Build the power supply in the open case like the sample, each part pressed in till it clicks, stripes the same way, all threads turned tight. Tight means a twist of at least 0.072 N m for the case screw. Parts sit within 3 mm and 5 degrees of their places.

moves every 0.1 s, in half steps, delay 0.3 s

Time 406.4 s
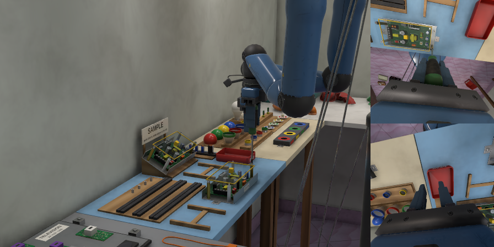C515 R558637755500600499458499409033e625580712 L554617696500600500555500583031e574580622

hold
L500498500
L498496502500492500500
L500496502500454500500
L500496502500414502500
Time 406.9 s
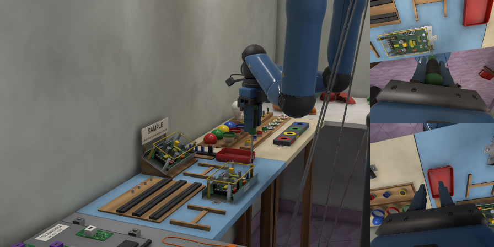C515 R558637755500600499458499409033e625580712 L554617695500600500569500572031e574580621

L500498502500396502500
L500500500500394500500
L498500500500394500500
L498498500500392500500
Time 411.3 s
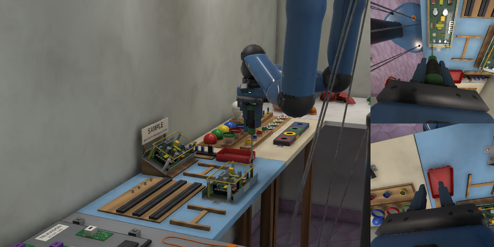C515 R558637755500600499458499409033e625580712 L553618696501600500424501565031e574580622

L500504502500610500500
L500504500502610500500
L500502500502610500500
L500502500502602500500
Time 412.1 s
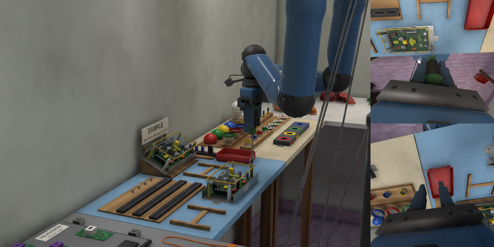C515 R558637755500600499458499409033e625580712 L554618696500600499566500575031e574580622

L500498500
L500496502500494500500
L500496502500456500500
L498496502500414500500
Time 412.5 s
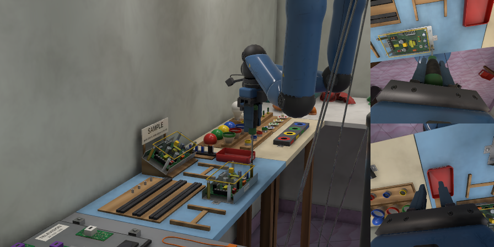C515 R558637755500600499458499409033e625580712 L554618695500600500569500572031e574580621

L500498502500396502500
L502500500500392502500
L500500500500392500500
L498500500500392500500
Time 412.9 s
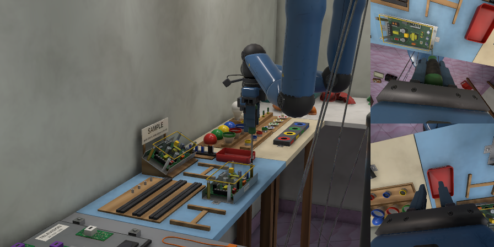C515 R558637755500600499458499409033e625580712 L553617696500600500531500595031e574580622

L498500500500394500500
L498498500500392500500
L498498500500392500500
L500500498500392500500
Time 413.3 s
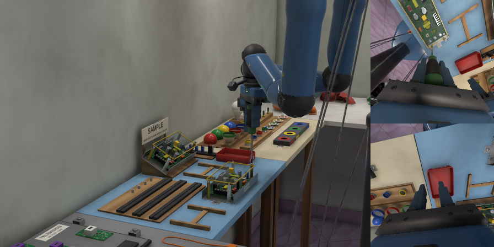C515 R558637755500600499458499409033e625580712 L553617696500600500451500587031e574580622

L500500498500392500500
L500500498500394500500
L500498498500394500500
L500498498500392500500
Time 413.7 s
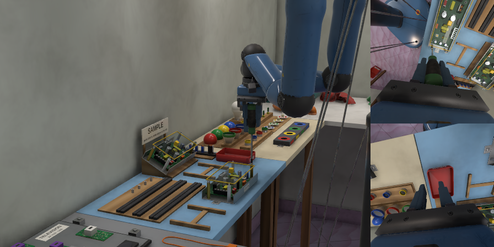C515 R558637755500600499458499409033e625580712 L553617696500600500403500523031e574580622

L502500498500392500500
L502500498500392500500
L502498500500392500500
L502498500500392500500
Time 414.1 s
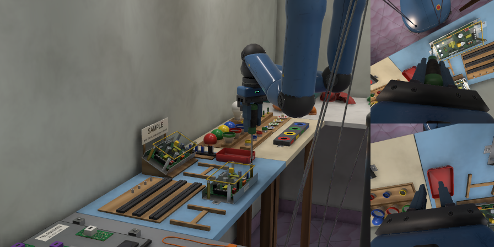C515 R558637755500600499458499409033e625580712 L553617695500600500417500444031e574580622

L500500500500392500500
L500500500500392500500
L502500500500392500500
L502498500500394500500
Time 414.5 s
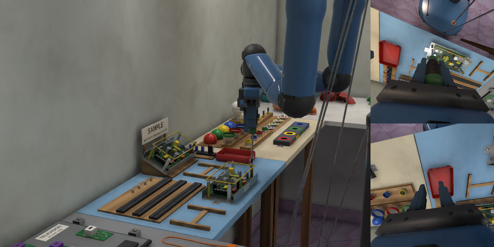C515 R558637755500600499458499409033e625580712 L553617695500600500486500401031e574580621

L502498500500394500500
L500500500500400500500
L500504500500438500500
L500506500500486500500
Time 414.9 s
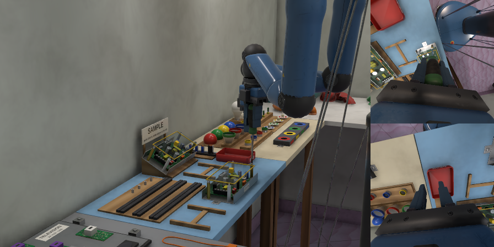C515 R558637755500600499458499409033e625580712 L553617695500600500563500422031e574580621

L500506500500542500500
L500506500500588500500
L500506500500606500500
L498504500500608500500
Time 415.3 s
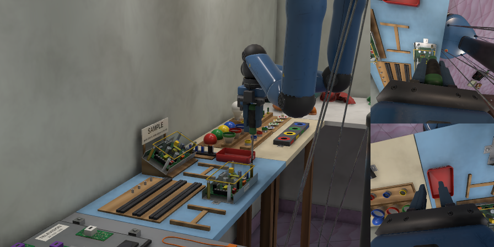C515 R558637755500600499458499409033e625580712 L554617695500600500584500446031e574580621

L498504500500610500500
L498504500500610500500
L498504500500610500500
L498504500500610500500
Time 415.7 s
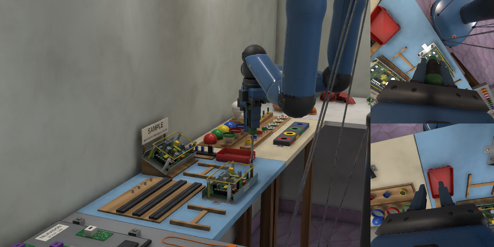C515 R558637755500600499458499409033e625580712 L553618695500600500521500402031e574580621

L498504502500610500500
L498504498502610500500
L498504500502610500500
L500504502500608502500
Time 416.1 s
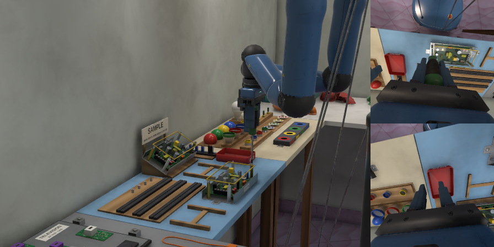C515 R558637755500600499458499409033e625580712 L553618695500600500442500419031e574580622

L500504502500610502500
L498504500502610500500
L498504500502610500500
L500504500502610502500
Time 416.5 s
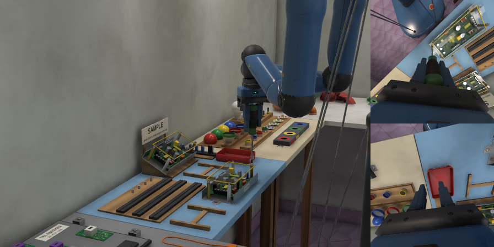C515 R558637755500600500458500409033e625580712 L553618696500600500401500488031e574580622

L500504500502610502500
L502504502500608502500
L502504502500608502500
L500504500502610500500
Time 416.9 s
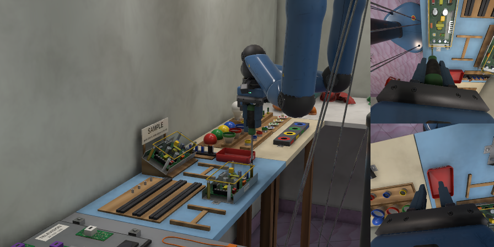C515 R558637755500600499458499409033e625580712 L553618696501600500424500565031e574580622

L500504498502610500500
L500504502500610500500
L500504502500610500500
L500504498502602500500
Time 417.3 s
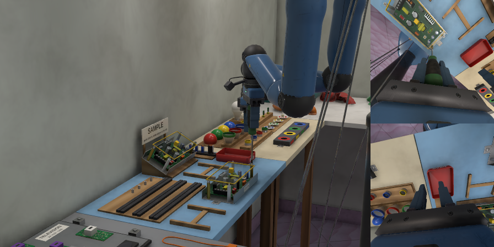C515 R558637755500600499458499409033e625580712 L554618696500600500497500600031e574580622

L500504500502564500500
hold
hold
L500502500502502500500
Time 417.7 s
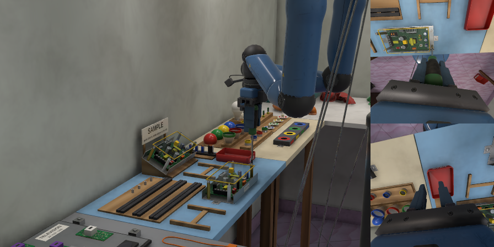C515 R558637755500600499458499409033e625580712 L554618695500600500566500575031e574580622

hold
hold
L500498500
L500496502500494500500
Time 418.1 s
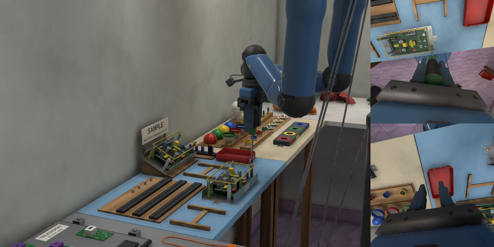C515 R558637755500600499458499409033e625580712 L554618696500600500569500572031e574580622

L498496502500454500500
L498496500502414500500
L502498498502396502500
L500500500500392500500
L500500500500392500500
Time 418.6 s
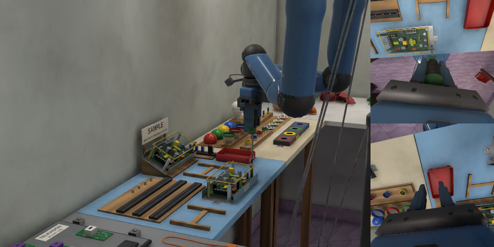C515 R558637755500600499458499409033e625580712 L554617696500600499557500582031e574580622

L498498502498392500500
L500500500500394500500
L500500500500394500500
L500500500500392500500
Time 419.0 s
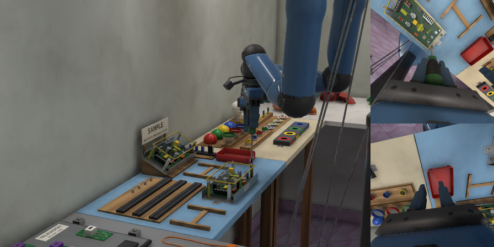C515 R558637755500600499458499409033e625580712 L553617696500600500480500598031e574580621

L500498500500392500500
L500498500500392500500
L500500498500392500500
L500500498500392500500
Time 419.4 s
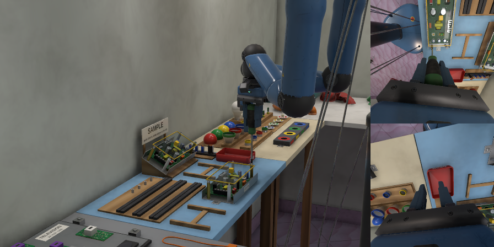C515 R558637755500600499458499409033e625580712 L553617696500600500414500552031e574580622

L500500498500392500500
L500498500500392500500
L500498500500394500500
L500500500500394500500
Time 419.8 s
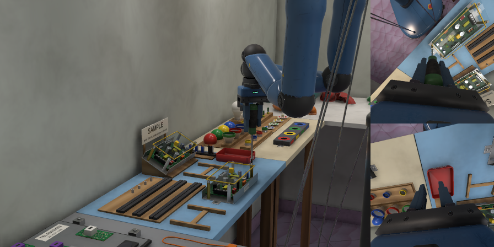C515 R558637755500600499458499409033e625580712 L553617696500600500404500472031e574580622

L502500498500392500500
L502498498500392500500
L500498500500392500500
L500500500500392500500
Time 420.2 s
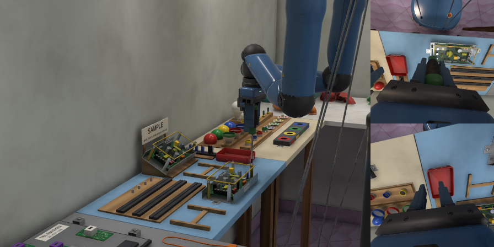C515 R558637755500600499458499409033e625580712 L553617696500600500456500410031e574580622

L500500500500392500500
L502500500500392500500
L502500500500400500500
L500502500500440500500
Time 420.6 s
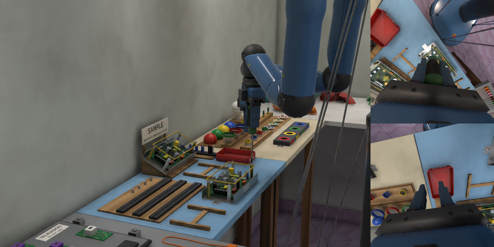C515 R558637755500600499458499409033e625580712 L553617695500600500537500407031e574580622

L500506500500486500500
L502506500500542502500
L502506498502588502500
L500506500500606500500
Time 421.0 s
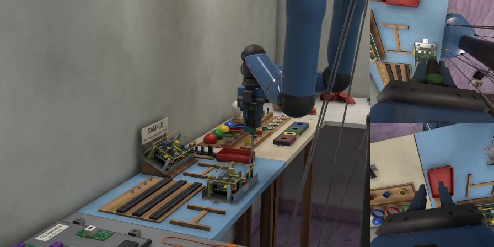C515 R558637755500600499458499409033e625580712 L553618695501600500587499450031e574580621

L496504501500608498500
L496504501500610498500
L498504500500610500500
L500504500500610502500
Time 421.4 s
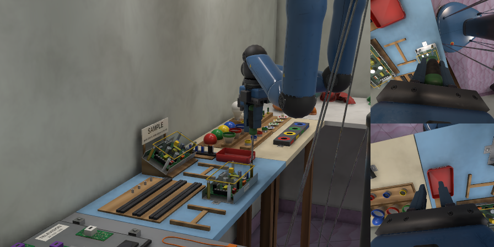C515 R558637755500600499458499409033e625580712 L554618695500600500550500413031e574580621

L500504500500610502500
L498504502500610500500
L498504500500610500500
L498504498502610500500
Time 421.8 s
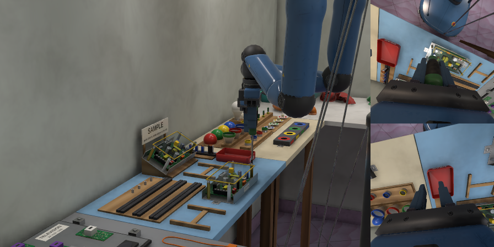C515 R558637755500600499458499409033e625580712 L553618695500600500469500405031e574580621

L498504502500608500500
L500504502500608502500
L500504500502610502500
L498504500502610500500
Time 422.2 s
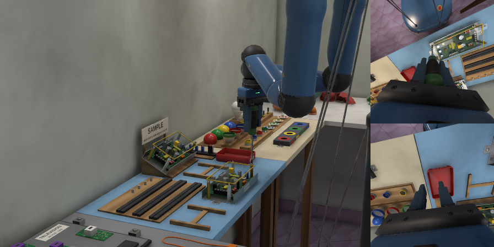C515 R558637755500600499458499409033e625580712 L553618695501600500409501458031e574580621

L498504502500610500500
L502504502500610502500
L502504500502610502500
L500504500502610500500
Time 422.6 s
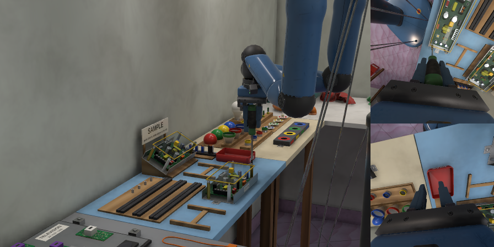C515 R558637755500600500458499409033e625580712 L553618696501600500408501539031e574580622

L500504502500610500500
L500504502500608500500
L500504500502610500500
L500504500502610500500
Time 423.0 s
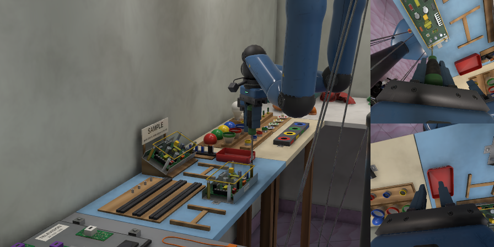C515 R558637755500600499458499409033e625580712 L554618696500600500466500594031e574580622

L500504500502602500500
L500502500502564500500
hold
hold
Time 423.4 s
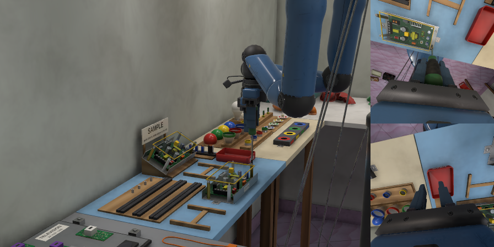C515 R558637755500600499458499409033e625580712 L554618696500600499546500589031e574580622

L500502502500502500500
hold
hold
L500498500
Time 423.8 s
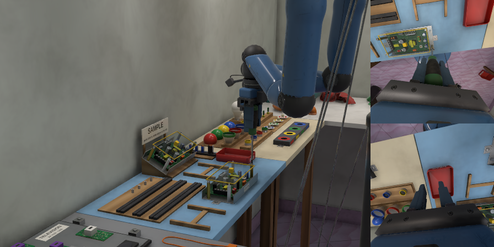C515 R558637755500600499458499409033e625580712 L554618696500600500569500573031e574580622

L500496500502494500500
L500496500502456500500
L498496502500414500500
L500498502500396502500
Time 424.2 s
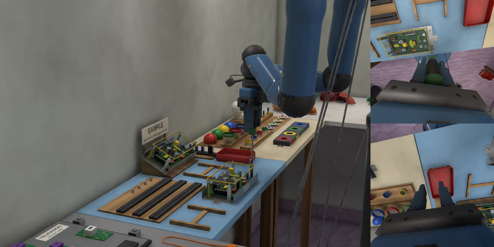C515 R558637755500600499458499409033e625580712 L554618696500600499569500572031e574580622

L502500500500392502500
L500500500500392500500
L500500500500392500500
L498498500500392500500
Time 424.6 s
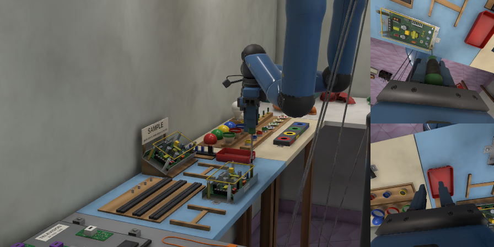C515 R558637755500600499458499409033e625580712 L553617696500600500521500598031e574580622

L498498500500392500500
L500500500500392500500
L500500498500394500500
L500500498500394500500
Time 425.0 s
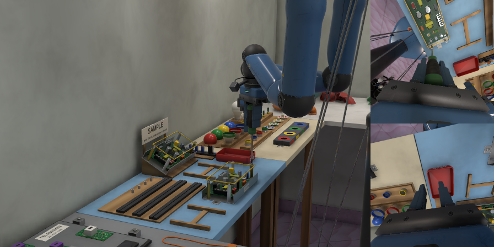C515 R558637755500600499458499409033e625580712 L553617696500600500442500582031e574580622

L500498500500392500500
L500498500500392500500
L500500498500392500500
L500500498500392500500
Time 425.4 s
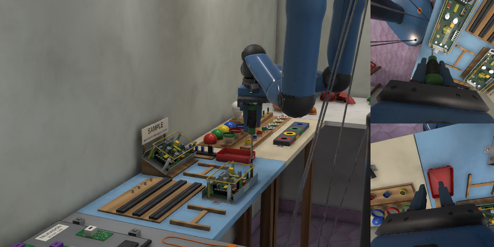C515 R558637755500600499458499409033e625580712 L553617696500600500401500513031e574580622

L500498500500392500500
L500498498500392500500
L502500498500394500500
L502500500500394500500
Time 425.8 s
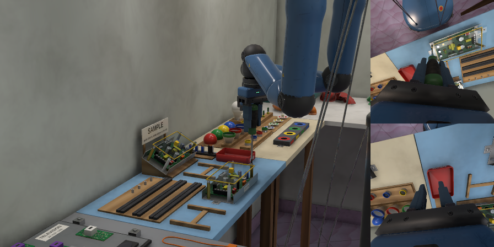C515 R558637755500600499458499409033e625580712 L553617696500600500424500436031e574580622

L502500500500392500500
L500498500500392500500
L500498500500392500500
L500500500500392500500
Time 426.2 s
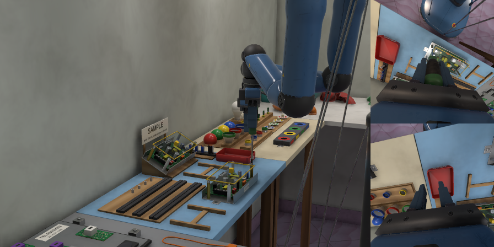C515 R558637755500600499458499409033e625580712 L553617695500600500496500400031e574580621

L502500500500400500500
L502504500500438500500
L500506500500488500500
L500506500500544500500
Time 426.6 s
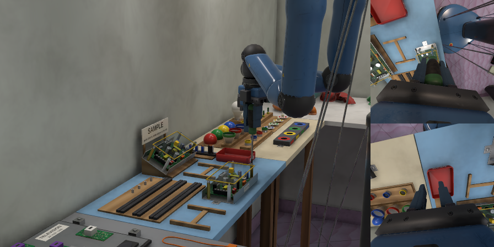C515 R558637755500600499458499409033e625580712 L553617695500600500571500430031e574580621

L498506500500586500500
L498506500500606500500
L500504500500610500500
L498504498502610500500
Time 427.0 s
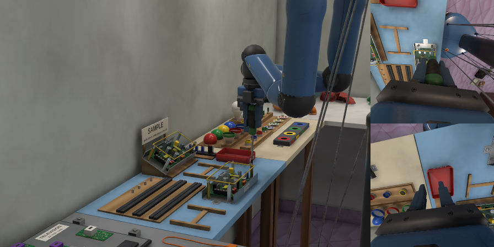C515 R558637755500600500458500409033e625580712 L553618695500600500579500439031e574580621

L498504498502608500500
L500504500500608502500
L500504500500610502500
L498504500500610500500
